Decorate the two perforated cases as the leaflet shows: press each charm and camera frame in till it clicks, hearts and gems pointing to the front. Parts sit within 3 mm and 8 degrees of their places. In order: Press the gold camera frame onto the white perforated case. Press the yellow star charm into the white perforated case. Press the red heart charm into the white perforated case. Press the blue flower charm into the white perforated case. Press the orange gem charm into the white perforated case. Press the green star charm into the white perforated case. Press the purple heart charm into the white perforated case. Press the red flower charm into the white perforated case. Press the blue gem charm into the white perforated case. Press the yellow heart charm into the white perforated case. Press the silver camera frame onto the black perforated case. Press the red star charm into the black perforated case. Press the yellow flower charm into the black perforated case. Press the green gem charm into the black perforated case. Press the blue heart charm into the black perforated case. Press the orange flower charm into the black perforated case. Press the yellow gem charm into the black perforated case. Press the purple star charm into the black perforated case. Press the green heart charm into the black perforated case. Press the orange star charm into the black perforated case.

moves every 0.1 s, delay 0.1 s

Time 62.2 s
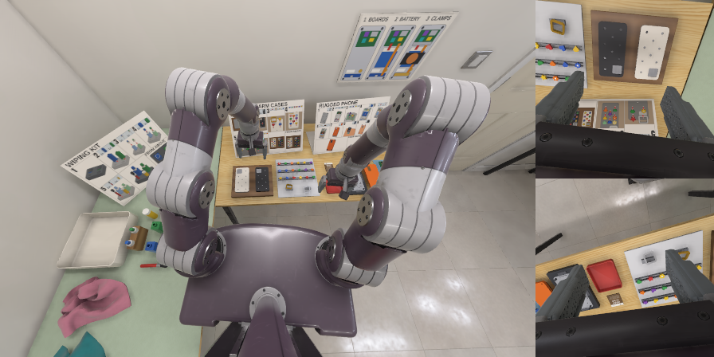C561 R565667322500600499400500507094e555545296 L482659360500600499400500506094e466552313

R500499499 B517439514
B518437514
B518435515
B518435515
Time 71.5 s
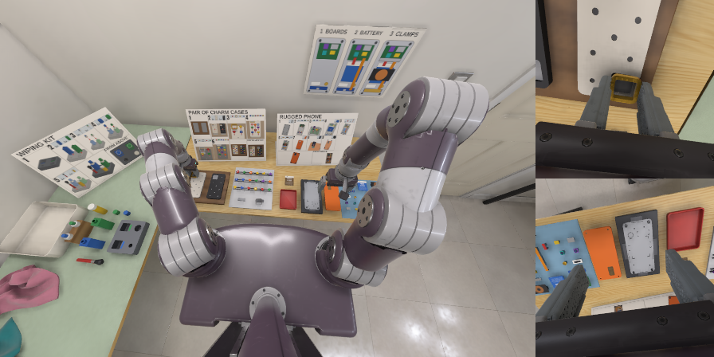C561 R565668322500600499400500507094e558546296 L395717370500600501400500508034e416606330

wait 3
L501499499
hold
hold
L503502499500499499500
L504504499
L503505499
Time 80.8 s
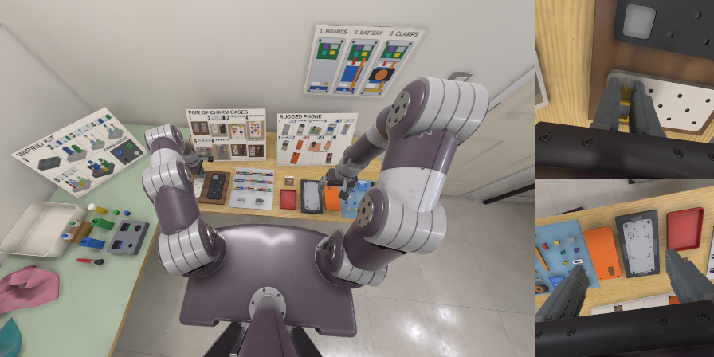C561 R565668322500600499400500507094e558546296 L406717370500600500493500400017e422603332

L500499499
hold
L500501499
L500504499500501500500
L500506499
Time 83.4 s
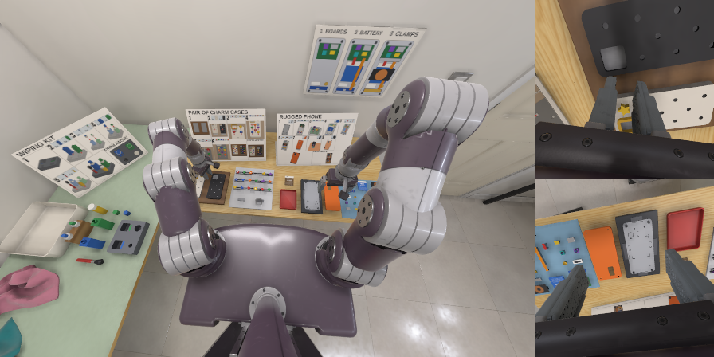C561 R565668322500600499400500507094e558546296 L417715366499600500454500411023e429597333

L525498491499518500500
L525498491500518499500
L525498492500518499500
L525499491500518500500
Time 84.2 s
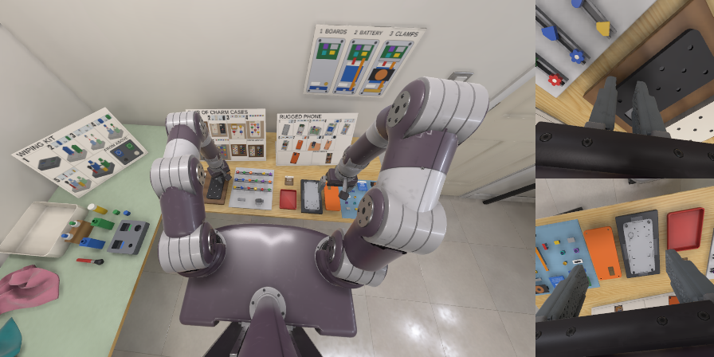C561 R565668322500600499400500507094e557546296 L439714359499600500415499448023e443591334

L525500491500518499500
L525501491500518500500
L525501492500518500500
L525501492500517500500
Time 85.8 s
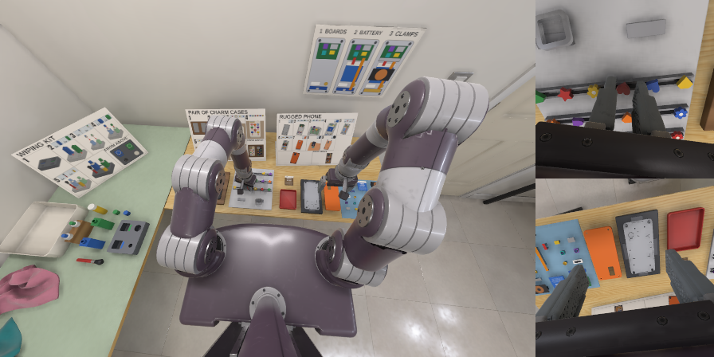C561 R564668322500600499400500507094e557546296 L471719350499600500407499536023e468594333

L500509500
L500508500
L500504499
hold
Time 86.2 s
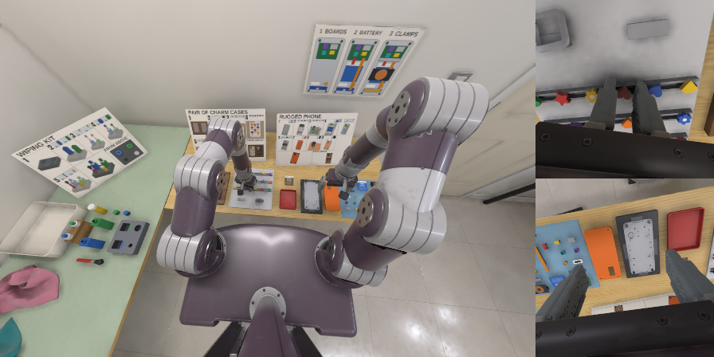C561 R564668322500600499400500507094e557546296 L471722350500600500407500537023e467597333

hold
L499499500500500500477
hold
hold
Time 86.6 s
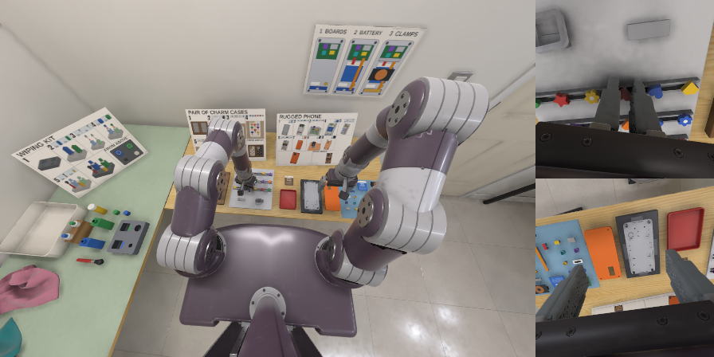C561 R564668322500600499400500507094e557546296 L471723350500600500407500537016e467597334

L500499499
L500498499
L500494499
L498489499
L491488500500498500500
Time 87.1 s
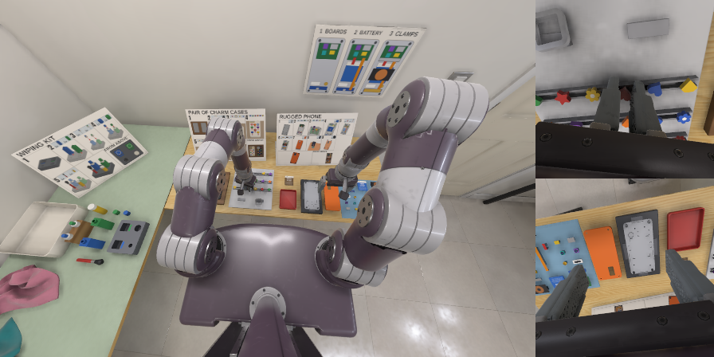C561 R564668322500600499400500507094e557546296 L471721350500600500407500537016e467596333

L481488501500496500500
L470489503500496500500
L461491504500496500500
L454493505499495500500
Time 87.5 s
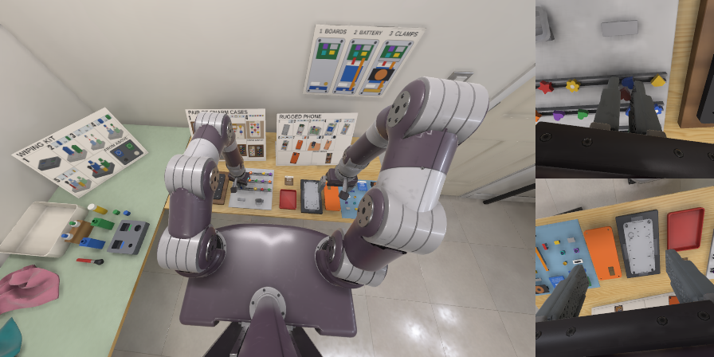C561 R564668322500600499400500507094e557546296 L461716351501600500405501532016e461592333

L450495506500495500500
L449496507500495501500
L449496506500495501500
L449497506500496501500
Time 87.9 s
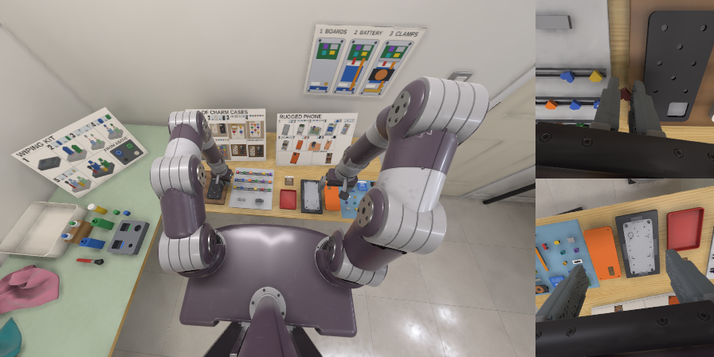C561 R565668322500600499400500507094e558546296 L440714354501600500403501525016e444590333

L449499506500496501500
L450500505500495501500
L450500505500495501500
L451501506500496501500
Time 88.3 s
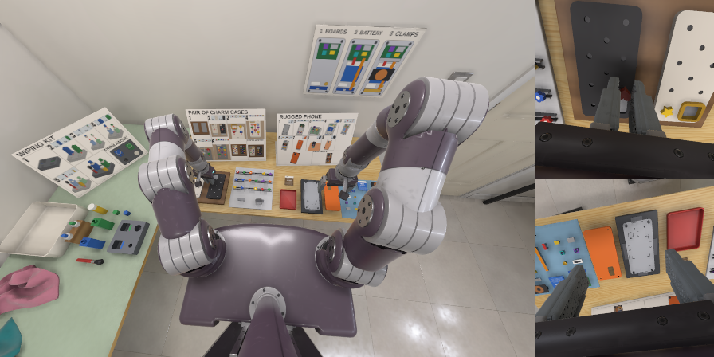C561 R565668322500600499400500507094e558546296 L418714357502600499402502518016e429592331

L453502506500496501500
L460503505500495501500
L469503503500495501500
L478504502501496501500
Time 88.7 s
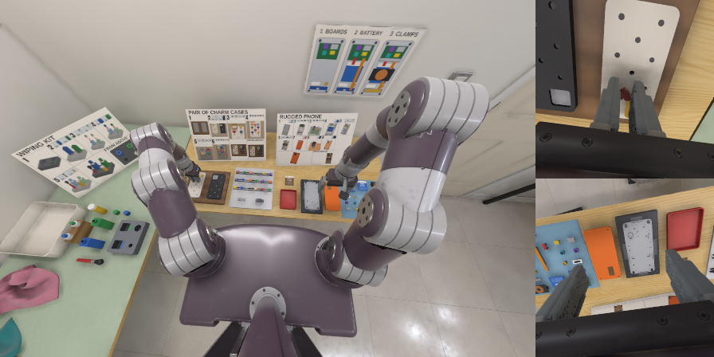C561 R565667322500600499400500507094e558546296 L400715360502600499401502511016e417598328

L486503501501497501500
L494502500
hold
hold
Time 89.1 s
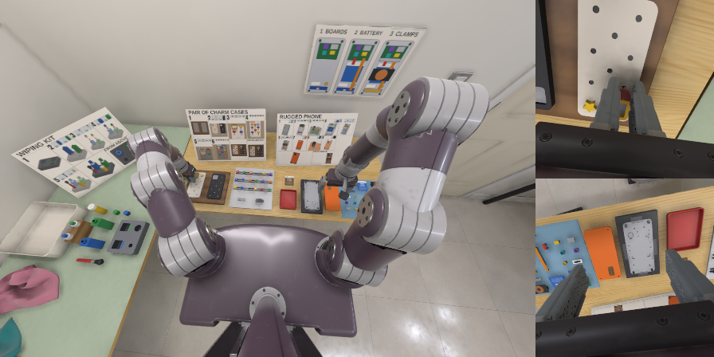C561 R565668322500600499400500507094e558546296 L394717360501600500400501508016e414601327

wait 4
L501499500
hold
L501499499
hold
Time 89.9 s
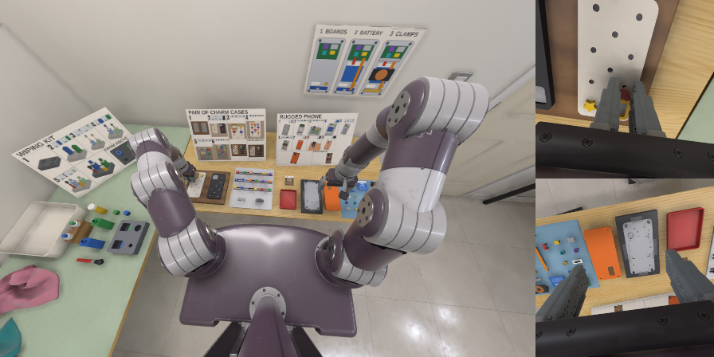C561 R565668322500600499400500507094e558546296 L394717361501600500400501508016e414602327

hold
L501501499
L501505499500501500500
L500507499
L500507499
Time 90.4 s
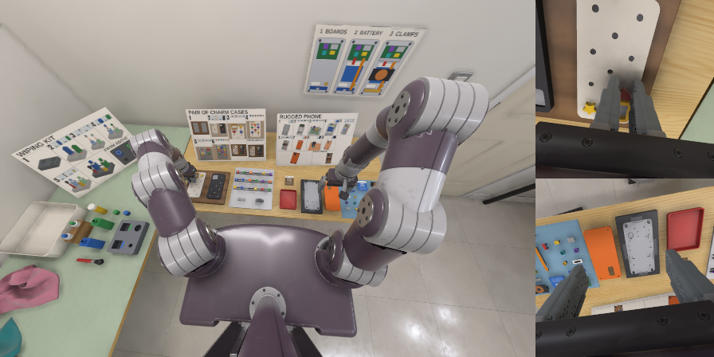C561 R565668322500600499400500507094e558546296 L394719361501600500400501509016e414603327

L500505499
L501505499
L501506498
hold
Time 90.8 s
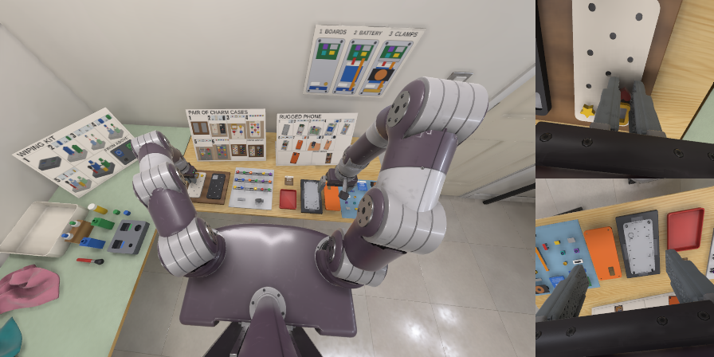C561 R564668322500600499400500507094e557546297 L394720361500600500400500509016e413605328

hold
L501507498
L501508499
hold
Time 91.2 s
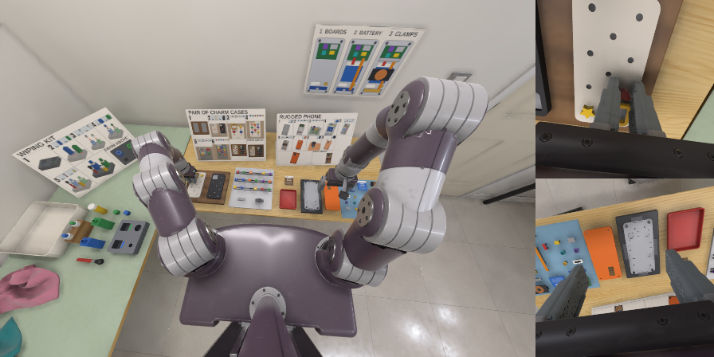C561 R564668322500600499400500507094e557546297 L394720361501600500400501509016e413605328

hold
hold
L501504498
L501500498499500500510
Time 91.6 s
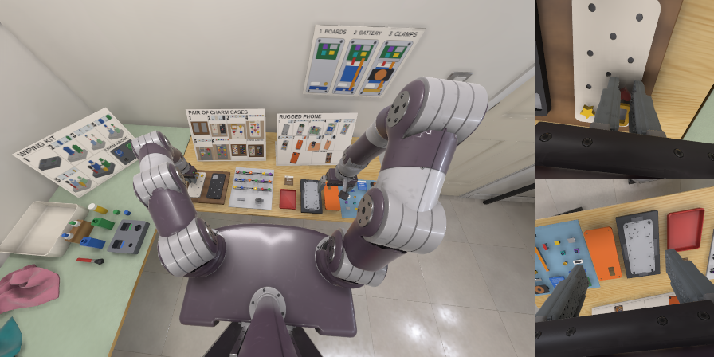C561 R564668322500600499400500507094e557546297 L394720362500600500400500509016e413605328

L501499498499500500506
L501498499
L501494498
L502489499
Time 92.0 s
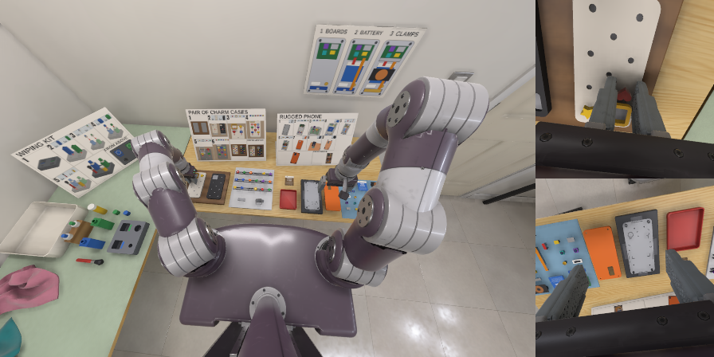C561 R565667322500600499400500507094e558546296 L395720360500600499400501509022e414604327

L510488500
L521489500500501500500
L532491501
L540493502500501500500
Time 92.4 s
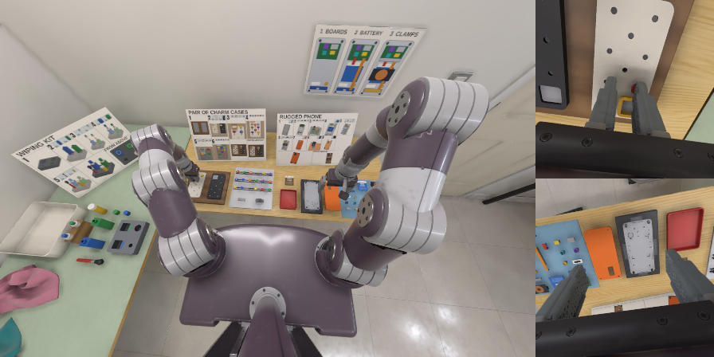C561 R565667322500600499400500507094e558546296 L401715361500600500400500509022e417599328

L548495502500502500500
L553496502
L556498502
L556500502500501499500
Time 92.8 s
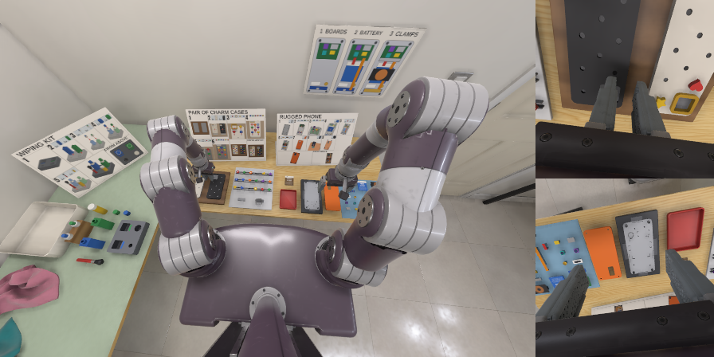C561 R565668322500600499400500507094e558546296 L422714362499600500401499511022e429594332

L554503502
L551505502500501499500
L543506501500502499500
L534507501
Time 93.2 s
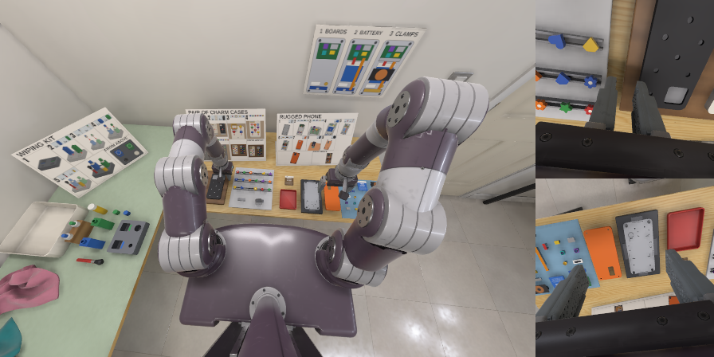C561 R564668322500600499400500507094e557546296 L444715363499600500401499513022e445594335

L523508500
L514507500501501500500
L506505500
hold
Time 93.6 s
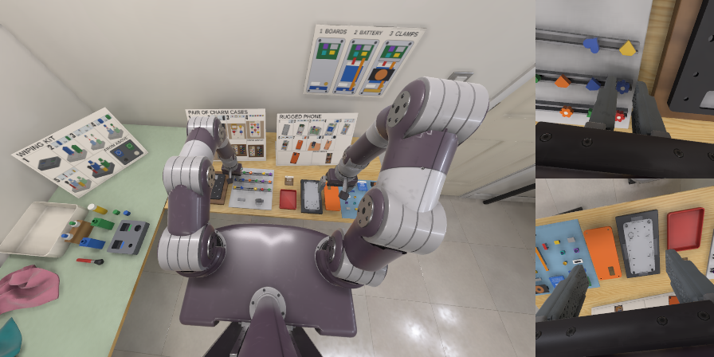C561 R564668322500600499400500507094e557546296 L453719363499600500401499514022e453597336

hold
L500499499
hold
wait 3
L499500499
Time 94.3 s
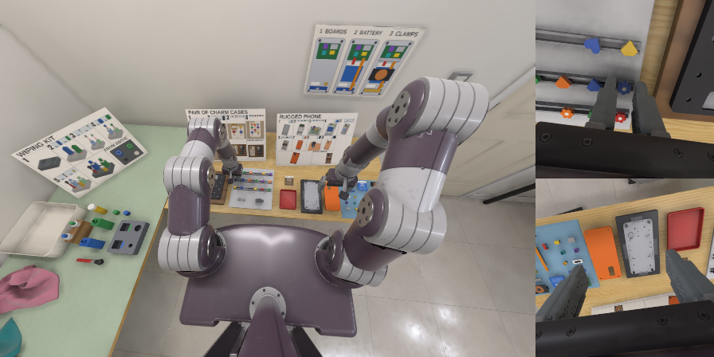C561 R564668322500600499400500507094e557546296 L453719364499600500401499514022e453598336

hold
hold
hold
Re500500500 L500503500e499504505
L500507500500499499500
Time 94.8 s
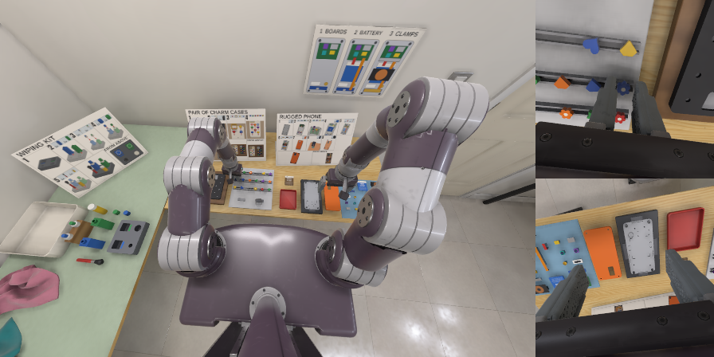C561 R565668322500600499400500507094e557546296 L453719364499600500401499514022e453598336

L500507499
L500504500500500500500
L500502499
hold
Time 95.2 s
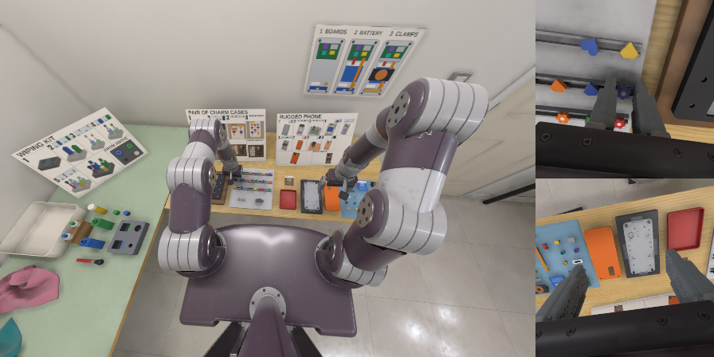C561 R565668322500600499400500507094e557546296 L453722364500600500401500514022e453600337

hold
L500499500500500500478
hold
L500499499
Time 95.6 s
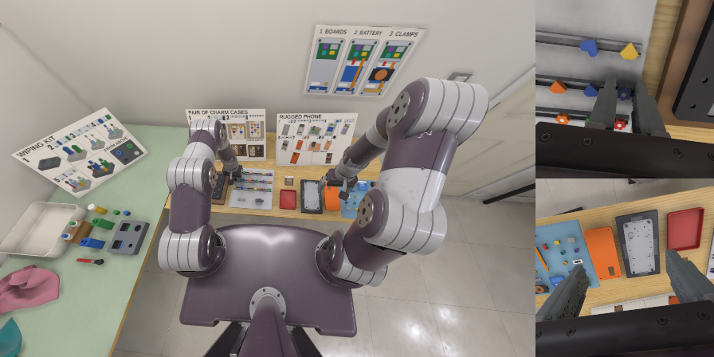C561 R564668322500600499400500507094e557546296 L453722364500600500401500514015e453601337

hold
L500498499
L500494499
L499489499
L493487498500499500500
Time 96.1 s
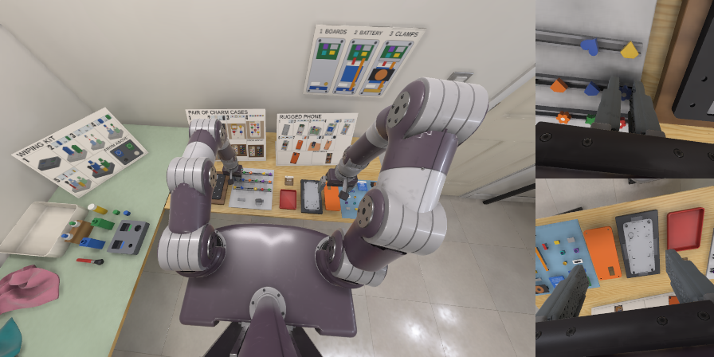C561 R565668322500600499400500507094e557546296 L453721364500600500401500514015e453600337

L484486497
L474488497500499500500
L466490497
L460493496500499500500
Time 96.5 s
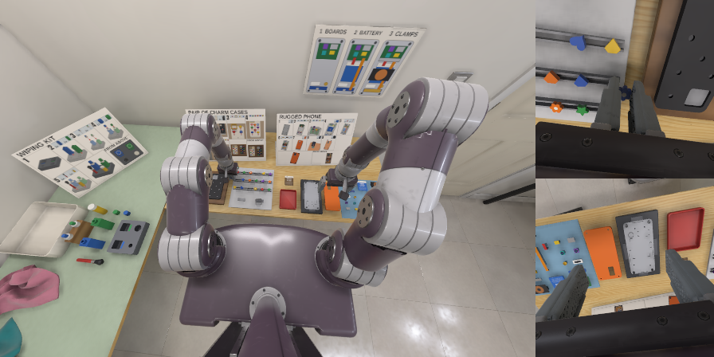C561 R564668322500600499400500507094e557546296 L447716363500600500401500513015e448594336

L456495495500498500500
L455496495
L455498495499499501500
L457500495499499501500
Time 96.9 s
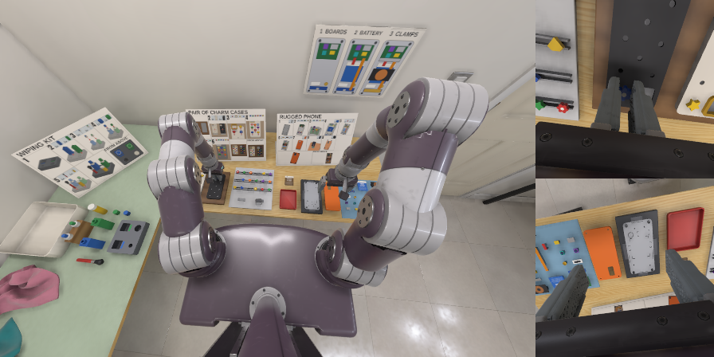C561 R565668322500600499400500507094e558546296 L428714362501600500401501511015e435593334

L459502496500498501500
L464503496
L472504496500499501500
L481504498500499501500
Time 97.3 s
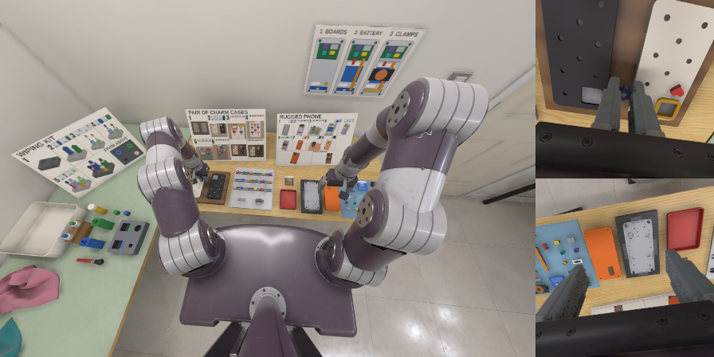C561 R565668322500600499400500507094e558546296 L411715360501600499400501509015e423596331

L489504499
L495502499
hold
L501500499
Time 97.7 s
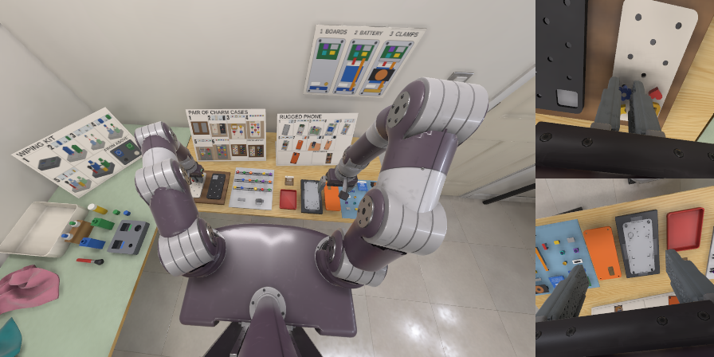C561 R565668322500600499400500507094e558546296 L405717360501600499400501508015e419598330

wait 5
L501499499
hold
hold
hold
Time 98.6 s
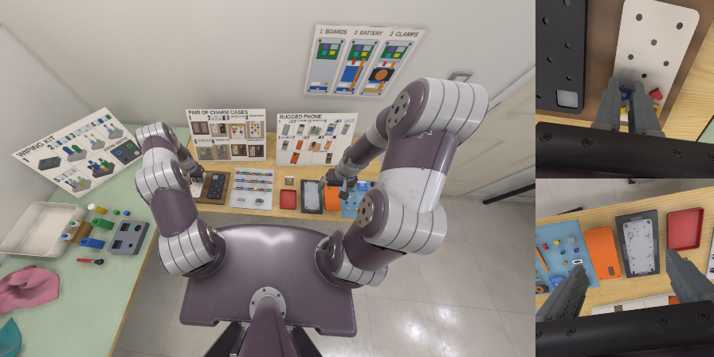C561 R565668322500600499400500507094e558546296 L405717360500600499400500508015e419598330

L501502499500499500500
L501505499
L500506499
L500506499
L500506499
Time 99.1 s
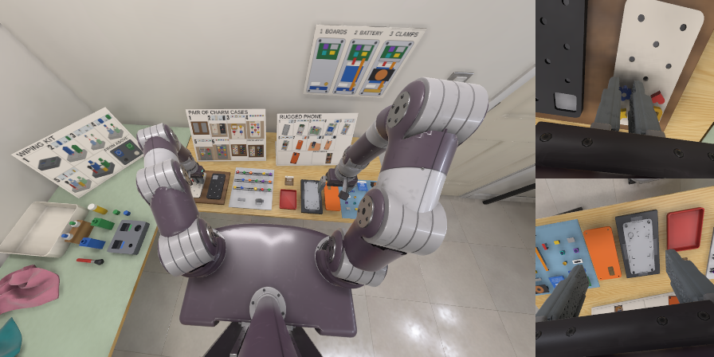C561 R565668322500600499400500507094e558546296 L405719360500600499400501507015e419601330

L501506499
hold
L501507499
hold
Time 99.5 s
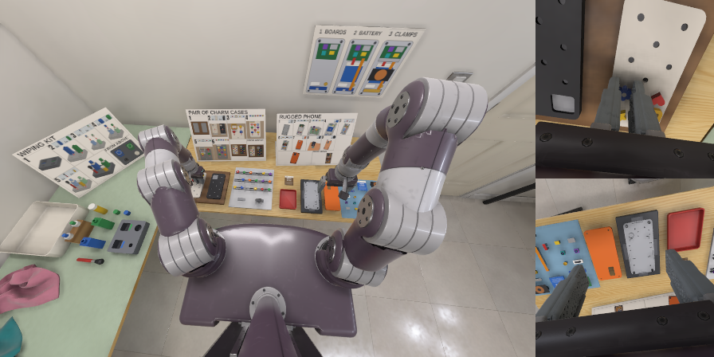C561 R564668322500600499400500507094e557546297 L404720361500600500400500507015e419602331

hold
L501502499
L501500499500500499510
L501499499500500499506
L501498498500500500500
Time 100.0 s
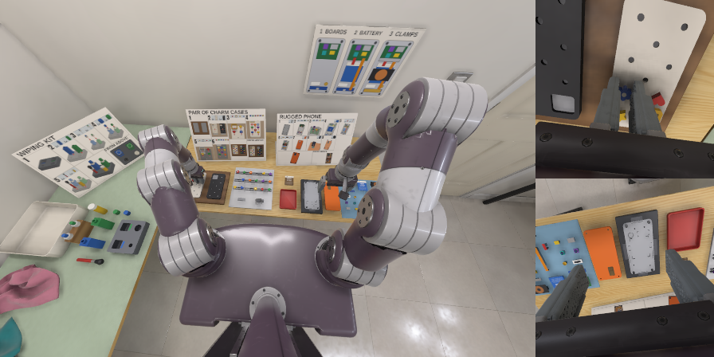C561 R565668322500600499400500507094e558546296 L405720360501600499400501507026e419601330

hold
hold
L500494499
L502490500
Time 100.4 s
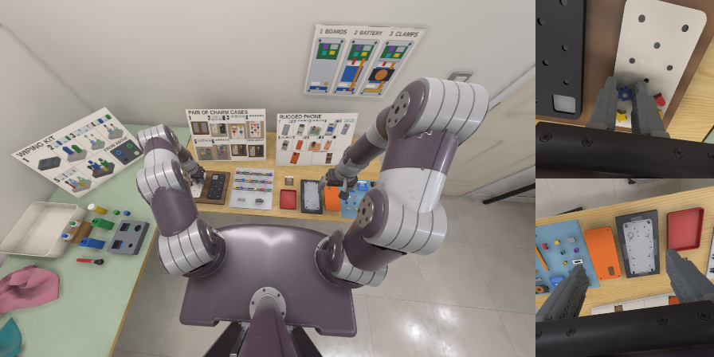C561 R565668322500600499400500507094e558546296 L405720360501600499400501507021e419601330

L510489500
L519490500500500500503
L530492500
L539493500
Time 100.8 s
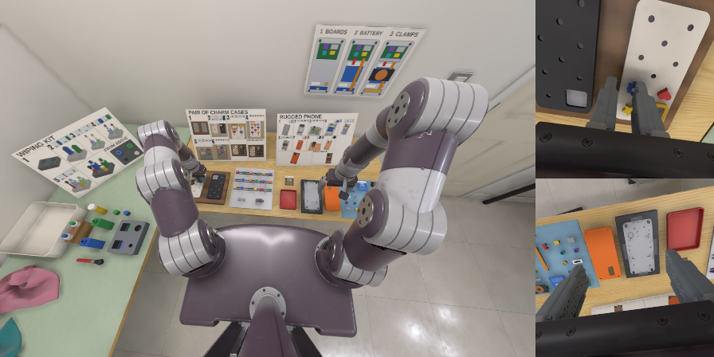C561 R565668322500600499400500507094e558546296 L409716360500600499400500507024e422597330

L546495500
L550496501
L552498501
L553499501
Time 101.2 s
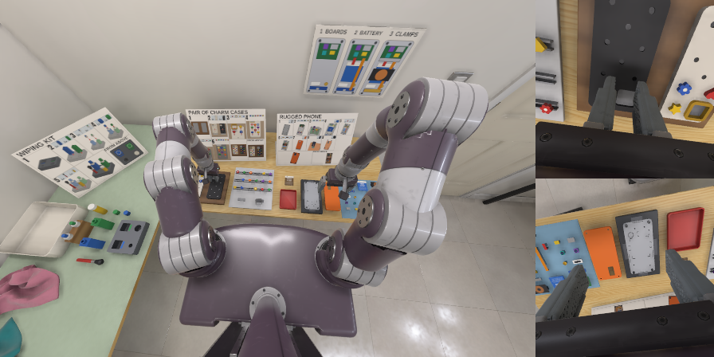C561 R565668322500600499400500507094e557546296 L428714360500600499400500507024e435593333

L553501500
L552502500501501499500
L551503501
L548504501
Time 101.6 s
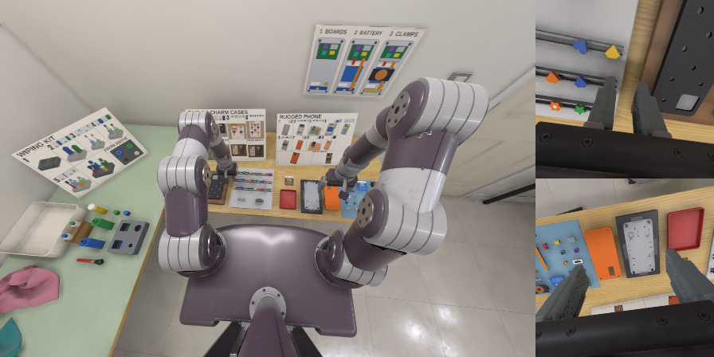C561 R565668322500600499400500507094e557546296 L451714361500600500400500507024e451592335

L541506500
L533507500
L523507501
L513507499
